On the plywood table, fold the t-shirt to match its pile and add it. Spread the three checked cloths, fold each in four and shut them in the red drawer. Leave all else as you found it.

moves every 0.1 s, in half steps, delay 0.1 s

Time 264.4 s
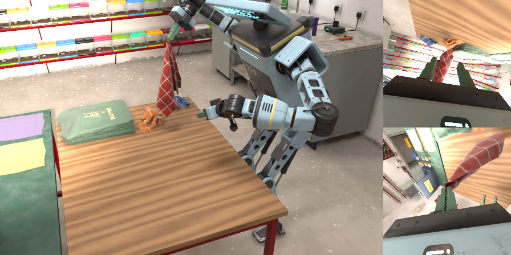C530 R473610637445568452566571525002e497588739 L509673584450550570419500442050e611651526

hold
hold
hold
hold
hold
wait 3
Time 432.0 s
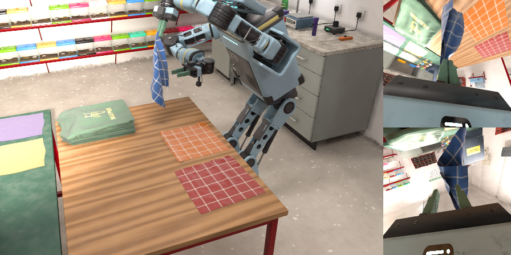C530 R476669683419497441559500419039e471658773 L461613663470585456582500443002e530586635

hold
hold
hold
hold
hold
hold
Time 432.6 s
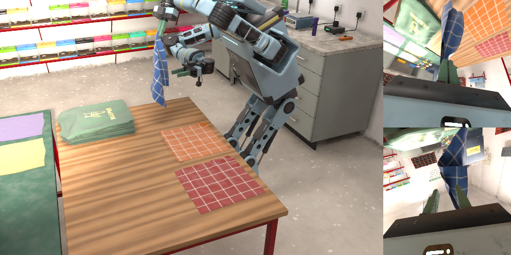C530 R476669683419497441559500419039e471658773 L461613663470585456582500443002e530586635

hold
hold
hold
hold
hold
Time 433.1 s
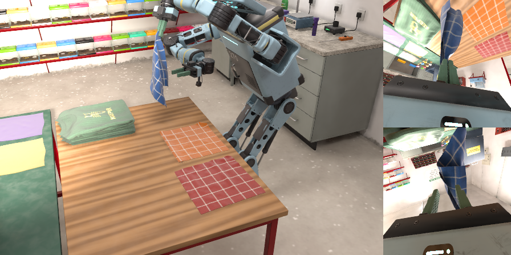C530 R476669683419497441559500419039e471658773 L461613663470585456582500443002e530586635

hold
hold
hold
hold
hold
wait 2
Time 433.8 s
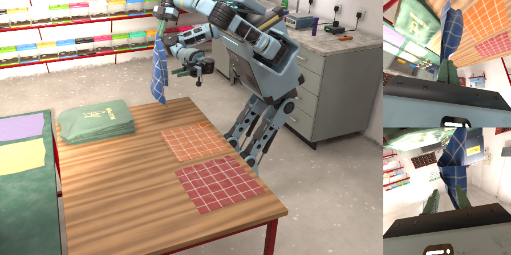C530 R476669683419497441559500419039e471658773 L461613663470585456582500443002e530586635

hold
hold
hold
hold
hold
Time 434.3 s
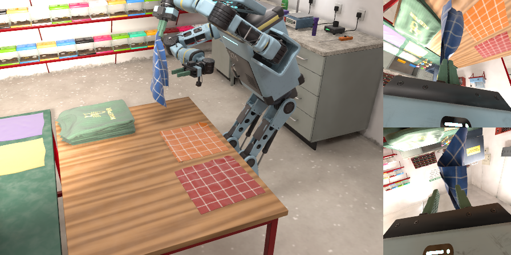C530 R476669683419497441559500419039e471658773 L461613663470585456582500443002e530586635

hold
hold
hold
hold
R489498494500502500495e502506502
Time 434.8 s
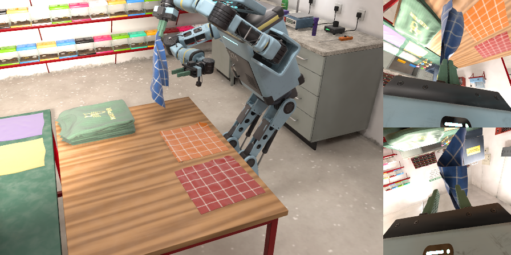C530 R476669683419497441559500419039e471658773 L461613663470585456582500443002e530586635

R480498489498504500492e504512501
R476498488498504502500e504514501
R476498488500504502496e504514499
R476498488500506500500e504514499
R478498488498504500497e506514499
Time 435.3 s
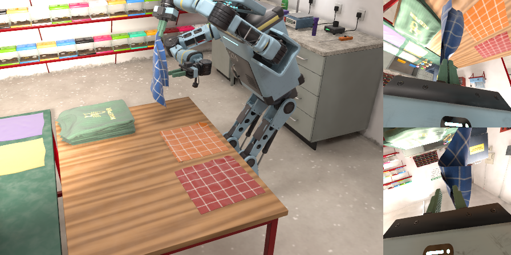C530 R470669680417496444556500417027e471660773 L461613663470585456582500443002e530586635

R478498488498504502500e506514499
R476498490500504502500e506514499
R476498490500504500500
R476498490500504500500
R478498488
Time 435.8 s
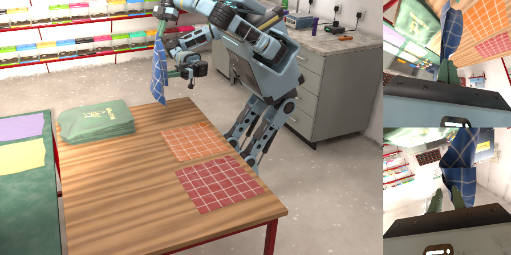C530 R463668677415495448552500415024e473664773 L461613663470585456582500443002e530586635

R478498489498502502497
R476498490498504502500
R476500492
R485500494
hold
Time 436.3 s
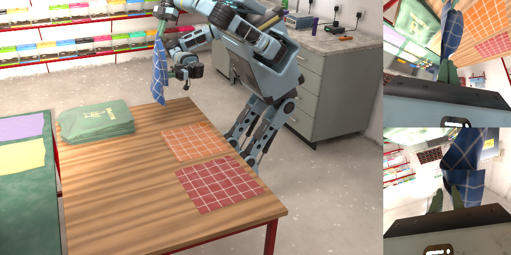C530 R458668674414493450551500414021e473663771 L461613663470585456582500443002e530586635

hold
hold
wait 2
R500500500500500500490
hold
hold
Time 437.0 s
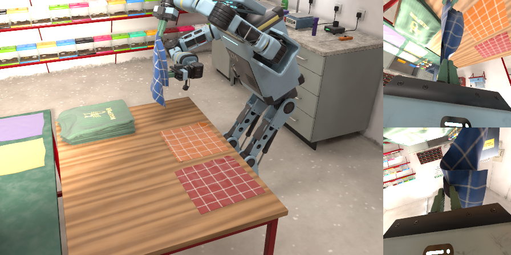C530 R457668674414493449551500414011e473663772 L461613663470585456582500443002e530586635

hold
hold
hold
hold
hold
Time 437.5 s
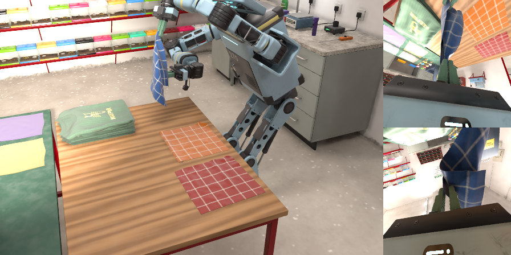C530 R457668674414493449551500414011e473663772 L461613663470585456582500443002e530586635

hold
hold
hold
hold
hold
hold
hold
hold
hold
hold
hold
hold
hold
hold
hold
hold
hold
hold
hold
hold
hold
hold
hold
hold
hold
hold
hold
hold
hold
hold
hold
hold
hold
hold
hold
hold
hold
hold
hold
hold
hold
hold
R500500500500500500494
R500500500500500500494
R500500500500500500494
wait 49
R498500502500496500500 L500500498500504500500
R497498505500492500500 L499502496498508500500
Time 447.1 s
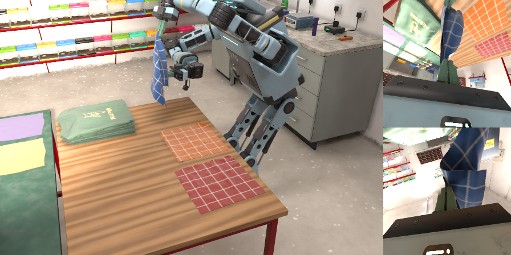C530 R457668674414493449551500414002e472663772 L461613663470585456582500443002e530586634

R493498509500486500500 L501504494498512498500e510496486
R492498512502482498500 L500506490498516498500
R492498513502478498500e492472552 L500506490498520498500
R492496512502476500500 L498506490498522498500
R490496512502476500500 L498506488498522498500
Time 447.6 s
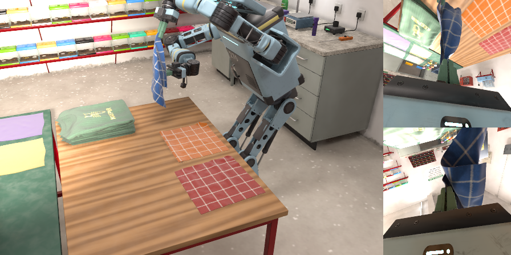C530 R456667677423495436564500423002e471657785 L461614661464584460573498431002e532586629

R490498514502476498500 L500508490496522499500
R492496513502476498500 L500506490496522501500
R492496512502476500500 L498506490498522498500
R492496512504476499500 L498508490498522498500
R490496512506478497500 L498508490496520499500
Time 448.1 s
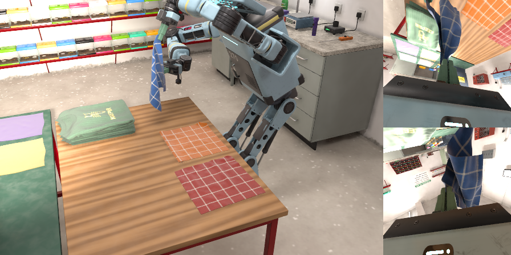C530 R453666680439497421579500439002e472651799 L460616658457583465557495418002e535588621

R492496512506478497500 L499508492496520501500
R491496510506476497500 L501508492498520498500
R489494510506476497500 L501508492498522498500
R489494510506478499500 L498508490498520498500
R492494512506478499500 L498508490498520498500
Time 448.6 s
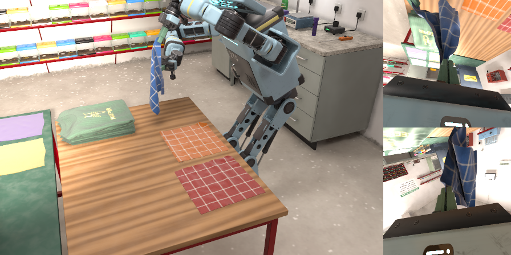C530 R451665683456502410590500456002e474646807 L460618656452583471541492409002e536590616

R492494512506476497500 L499508492496520501500e513506480
R491494510506476497500 L499510492496522501500e513506480
R492496512508478499500 L499510492498522498500
R492494512510478498500 L499510492498520498500
R489494510510480498500 L498510490498520498500
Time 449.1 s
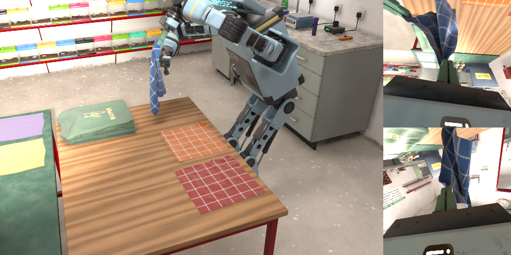C530 R448663686478509403597501478002e477646814 L460621654447582479521489403002e540594610

R489496510510480500500 L499508492496522499500
R491494510512478500500 L499510492496522499500
R491492510512478500500 L499512492498522498500
R491492510510480498500 L499512492498522500500
R491492510510480498500 L499512492498522500500
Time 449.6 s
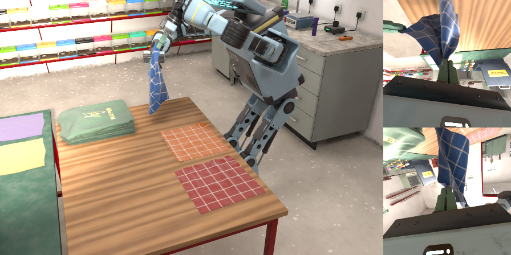C530 R446662689497519402600501497002e476646814 L459624651445582488501486401002e542598604

R492492512512480500500e493504485 L499512492496522499500
R491490510513482504500 L499512492496522499500
R491494510515486506500 L499510492498522498500
R489490510517488507500 L499512492498524498500e510510486
R491492510517488507500 L497514492496524499500
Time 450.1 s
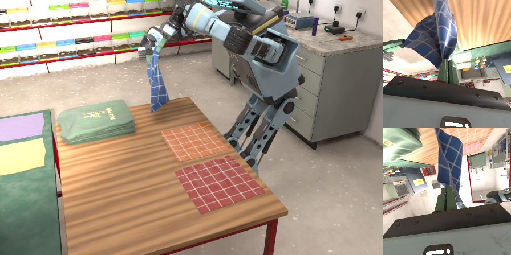C530 R443659692512531406599502514002e474643810 L459627649444583497480483403002e544602600

R491490510517488507500 L497512492496524501500
R491490510517490507500 L497512494498524500500
R491490508516490510500 L499514494498524498500
R493490507516488510500 L499516494496522499500
R491490508518492509500 L497514494496522499500
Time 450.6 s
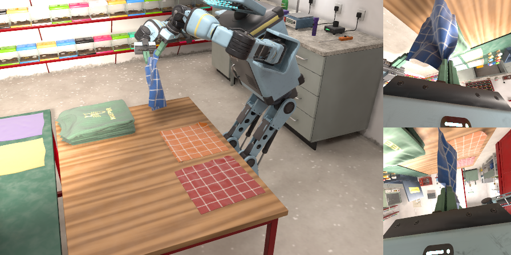C530 R441657694519546413597507525002e472636806 L458630647445583507459480411002e546606596

R491490510520496511500 L497514492496524499500
R491490508520498513500e498458490 L497514492498524498500
R493488507519498515500 L499514494498522498500
R491488508519498515500 L497516494496522501500
R491490508520500513500 L497516494496524501500
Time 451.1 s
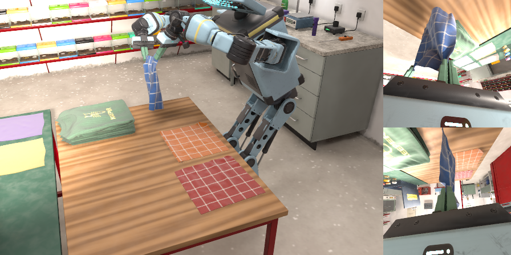C530 R439654696516563424594513531002e471627802 L457634646448584515441478422002e546611594

R491488508520500513500 L497516494498524498500
R493488505518498513500 L497514496498522498500
R493488505518500513500 L497516496496522499500
R493488505518504513500 L495516497496524499500
R493486505518504513500 L495516497496524499500
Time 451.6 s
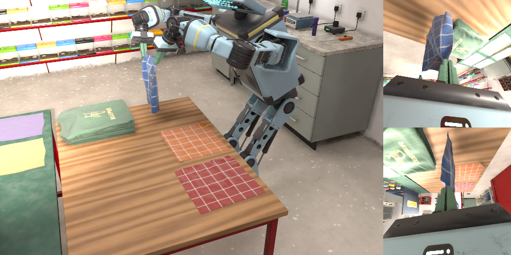C530 R437651698509576436592517534002e471620799 L457638644452585523427476436002e546614594

R493486505520504513500 L497516496496522499500e496506501
R493488505520506513500 L498516498498522498500e498506500
R493488505518506513500 L496516499498524500500
R495488505518504513500e505468483 L496518499496522501500
R494486503516504512500e508466485 L496516499496520499500
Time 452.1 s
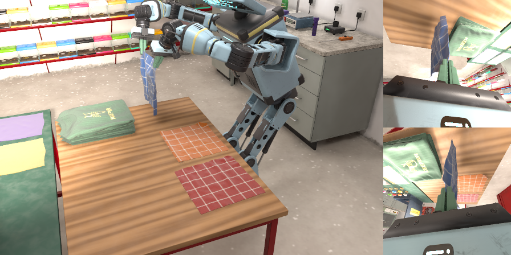C530 R435647699497587450592522533002e471612795 L456643644459586530415475455002e544617594

R496490503512504510500 L498510498498516498500
R496496503509502507500 L498508498498510500500
L500504500500506500500
R500498500
hold
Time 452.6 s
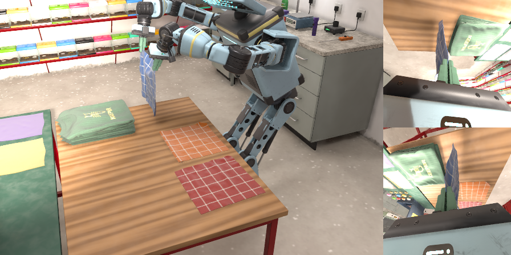C530 R434645700489591460591526534002e473606791 L455646643463587533409474466002e543619595

hold
hold
hold
hold
hold
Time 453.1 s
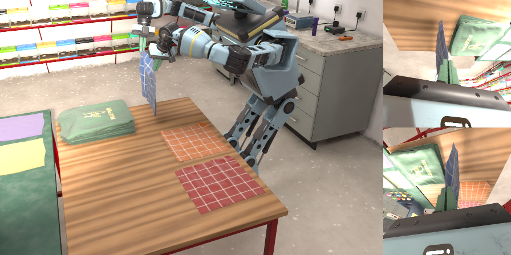C530 R434645700489591460591526534002e473606791 L455645643463587533409475466002e543619595

hold
hold
hold
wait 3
R496504499 L496502499
R491506497 L491506497
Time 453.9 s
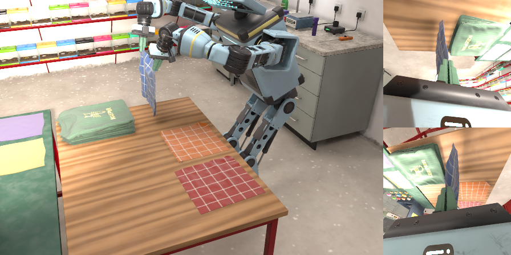C530 R433645700489591459591526534002e472606791 L455646643463587533409474466002e543619595

R485512496 L485510496
R481514495 L481512495
R479518495 L479516495
R477516496 L479516493498500500500
R477518496 L479516493
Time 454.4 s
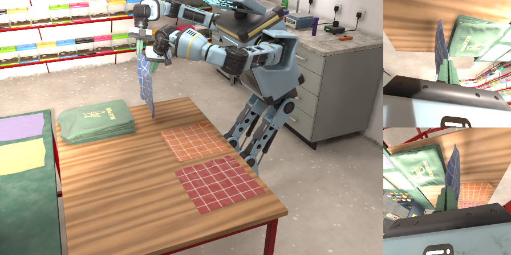C530 R428649699489591460591526534002e471609788 L450649642463587533409475466002e539621597

R477518496 L477514494
R477518496 L477516494
R477516494 L479516493
R477518494 L479516493
R477516496 L479516493
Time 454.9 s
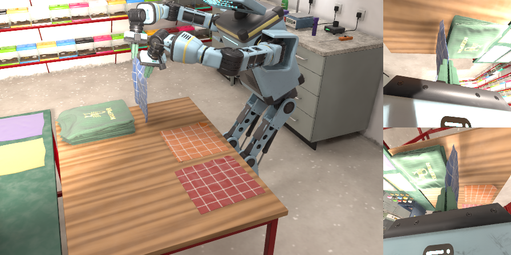C530 R422654698489591460591526534002e470612784 L444653640463587533409474466002e536623600

R479516495 L479514495
R481516495 L481512495
R485512496 L485510494
R489508498 L489508498
R494504499
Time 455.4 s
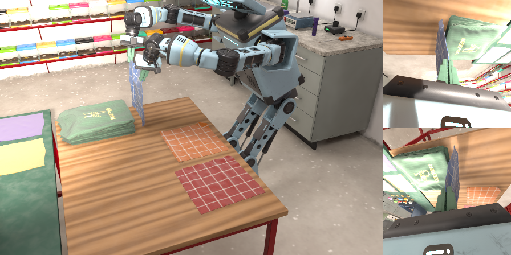C530 R417658697489591460591526534002e469615781 L439657639463587533409474466002e532625603

hold
L500500498
hold
L500500500
hold
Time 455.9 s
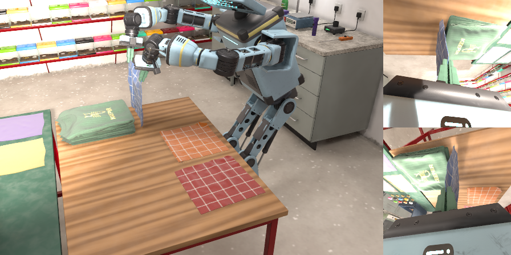C530 R417658697489591460591526534002e469615781 L439657639463587533409474466002e532625604

hold
hold
hold
hold
hold
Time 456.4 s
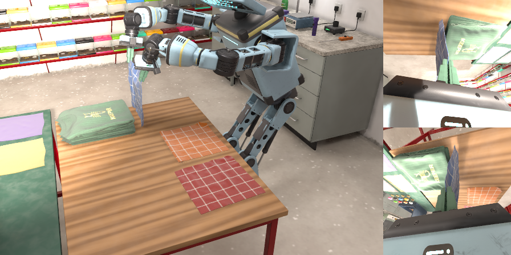C530 R417658697489591460591526534002e469615781 L439657639463587533409474466002e532625604

hold
L500502500
R504506501e501494506 L504506501
R509512505500500502500 L511512504e509500490
R517518507 L517518507498502502500e515502483
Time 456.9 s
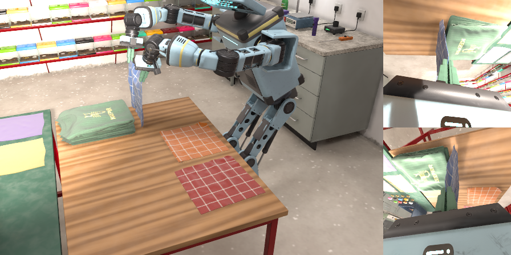C530 R418659697489591460590526534002e469614782 L440658639463587533409474466002e533625603

R524520508501498504500 L524520510e521506478
R530524511 L530524511496502503500
R533518513501498504500 L535518512496504503500
R535518514501498504500 L537518514496504503500
R535520514501498506500 L535522512496502503500
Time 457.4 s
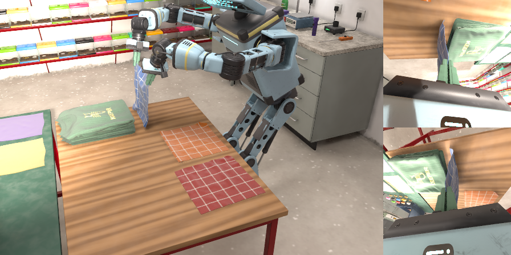C530 R426665700486591460589529535002e470615791 L448663642461587531410470469002e540627596

R533522513499498506500 L533524513494502503500
R532526511499498506500 L533526513494504503500
R530528511501498506500 L532526511495504505500
R530528511501498506500e503500520 L530526511495504505500
R530528511501498506500e505498519 L530526511495504505500e518502487
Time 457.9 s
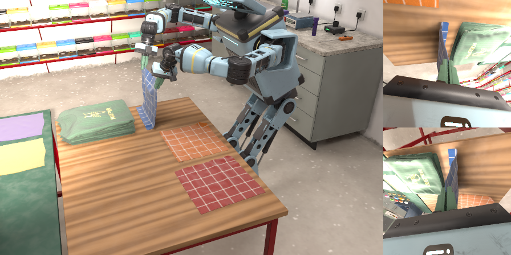C530 R435672703481590460586534537002e471616798 L457670646458587527410465473002e545630591

R528528512501498506500 L530528511494504503500
R528528512501498506500 L528528512495502505500
R528530512501498506500 L528530512495504505500
R528530510501498508500 L528530510493504505500
R526530510501498508500 L526530510493504505500
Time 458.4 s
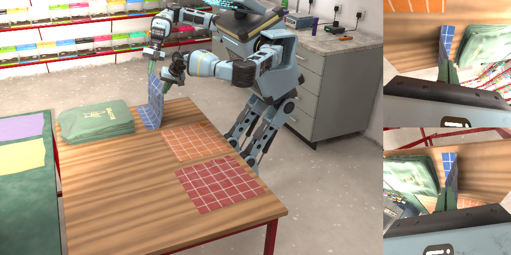C530 R443680706476589460583540539002e472618802 L464678649455586524411460478002e550632588

R526530510501496508500 L526530510493504505500
R526532510499496506500 L526530510493504505500
R526532510499498506500 L528532512495502505500
R526532510501498508500e501506506 L528532512495502505500
R526530510501498508500 L526530510493504505500
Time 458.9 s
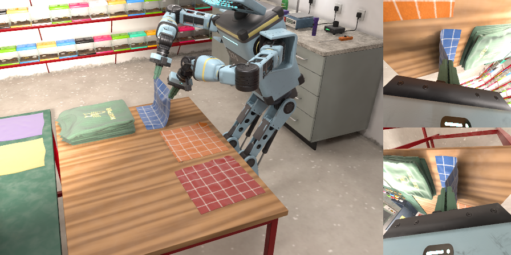C530 R449687709472587460580545541002e473621805 L471686651452585520413455482002e553635587

R526530510501498508500 L526530510493504505500
R526532510501498508500 L526530510493504505500e508508497
R526532510502496510500 L526532510493504507500
R526530510500496510500 L528530510493504507500
R526530510499498508500 L528532510493504505500
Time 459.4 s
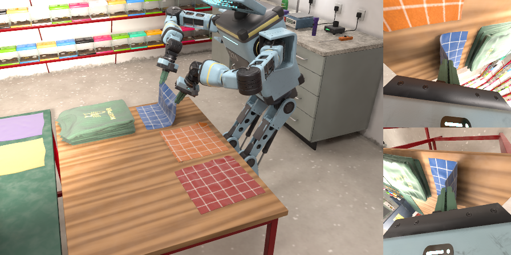C530 R458697712465585460574551544002e473626807 L479695654447583516415448489002e556639585

R526530510501498508500 L526530510491504506500
R526532510501498508500 L526530512491504506500
R526532510501496508500 L526530510493504505500
R526530510501496508500 L526530510493504505500
R526530510499498508500 L528532510493504507500
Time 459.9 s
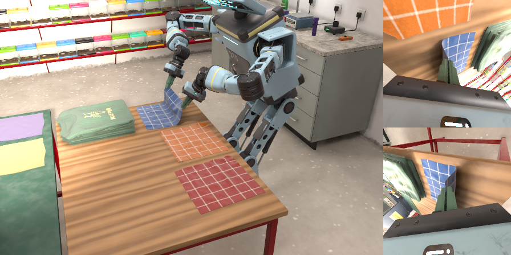C530 R465705714460582460569556546002e473632807 L486704657444582512418444496002e557645585

R526532510499498508500 L526530510493504507500
R526532510501498508500e499526492 L526530510493504505500
R526530510502498510500e497522492 L528530512493504505500
R528530510501496508500 L528530512493504505500e501522504
R528528510501498508500 L528530512493504505500e501522506
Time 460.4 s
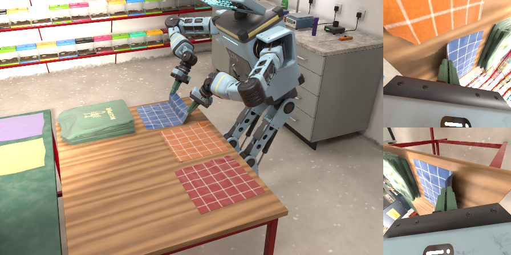C530 R472713717455579459563561548002e472640806 L494712659439579509421439503002e558652586

R528528512501498508500 L528528512495502505500e503524506
R528528512 L530526511497502505500
R530526511501498504500 L530524511496502503500
R528522512 L528522510496502503500
R522516509500500502500 L522518509
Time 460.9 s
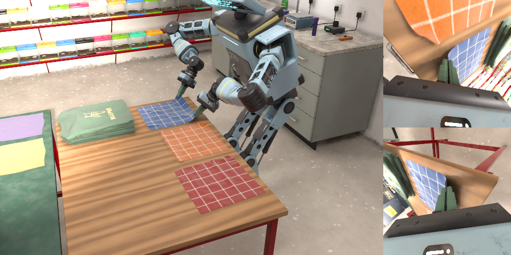C530 R480720720452577459559564550002e473648805 L502719662437577507423436507002e560659587

R515512506500500502500 L515512506498500500500
L507504503
R502502502
hold
hold
R502500502500500498514 L502500500500500500514
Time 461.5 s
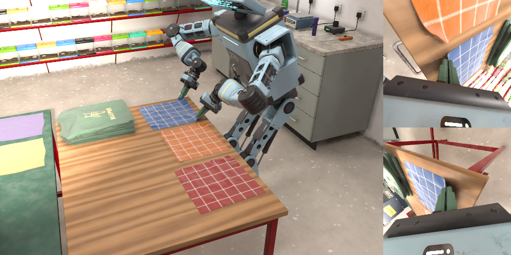C530 R482722721451577459559564550002e474650805 L504720663437577506423436507002e560660588

R502498502502500498500 L504498499500500498500
R500498502
hold
hold
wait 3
R507502505503500495500 L508502499499500494500
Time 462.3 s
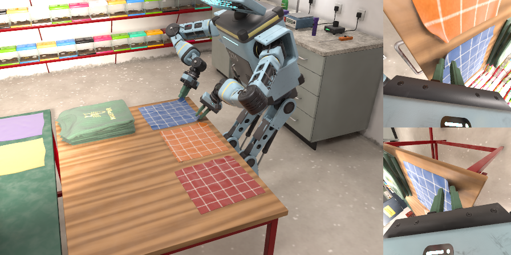C530 R482722721452578460559563550016e474649805 L504720663437578506423437508016e560660588

R514502510509500490504 L516502499498500488504
R519502515512500486500 L522502498499500480500
R521500519517500481500 L528500497498500474500
R521492519519500479500 L530490497497500472500
R521480517520500476503e490454489 L528480497497500470503
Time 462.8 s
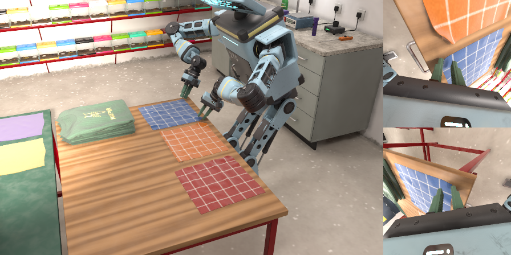C530 R487722725462587468566550556020e472645805 L510720662451587504413451508020e558656588

R516472513518504477500e490448488 L520472497499496470500
R510466509517508479500 L512468498500490474500
R501464504513512482500 L506466497500482478500e471468511
R494462501512516484504 L499464496501476480504
R489462498512518484500 L491464495501474482500
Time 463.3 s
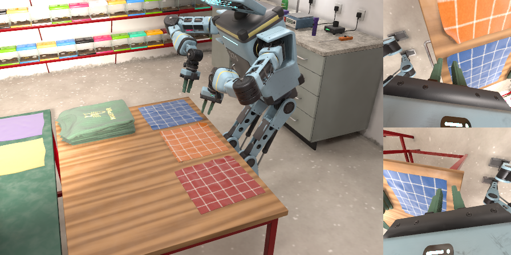C530 R489713727478596483578527556027e471633802 L514712662473596501404473499027e551647589

R485460494512518484500 L487464492501474482500
R482458489510518486500 L483462493501476482500
R480460487510516488503 L481464493499478484503
R480470489508512488500 L483472493500482488500
R484478490505508491500 L485480494501488492500
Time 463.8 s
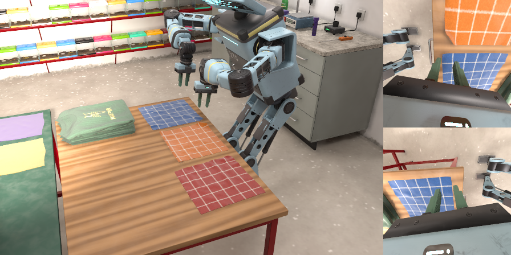C530 R485703725488599495588513546030e470626799 L510703660488599497403488479030e547642591

R493488495 L491490497
R498496498
hold
hold
B500501500
B500504500
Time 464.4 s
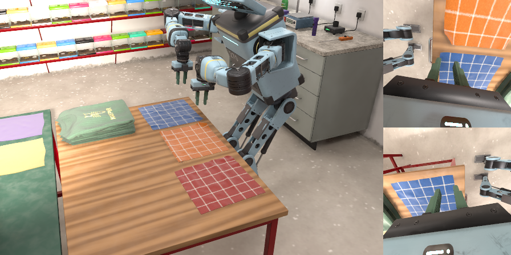C530 R483700724492600497590508543030e470625798 L508700659492600497404491474030e546641591

B500508500
B500513500
B500517501
B499520501
B499523500
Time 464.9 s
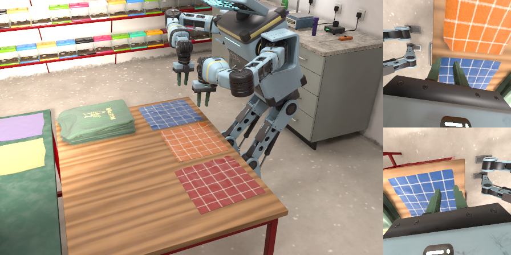C530 R486700717492600497590508543030e472625791 L511700652492600497404491474030e549641585

B499527500
B500530501
B500532501
B499534501
B499536501
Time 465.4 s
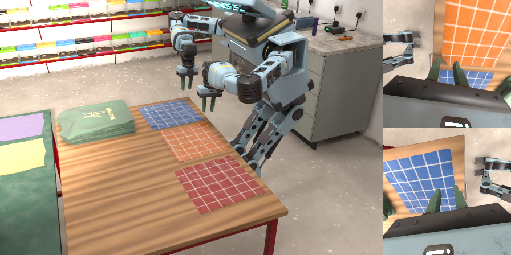C530 R492700701492600497590508543030e478625775 L517700637492600497404491474030e555641569

B499537501
B499538500
B499538500
B500537501
B500537501
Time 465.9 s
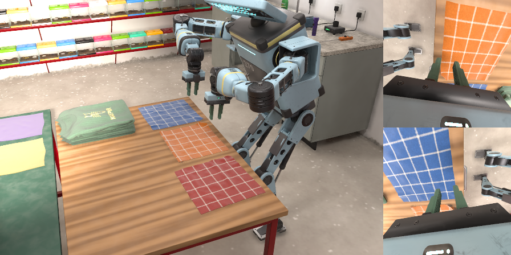C530 R500700682492600497590508543030e486625756 L525700618492600497404491473030e563641550

B499536501
B499534501
B499532501
B500529500
B500526500
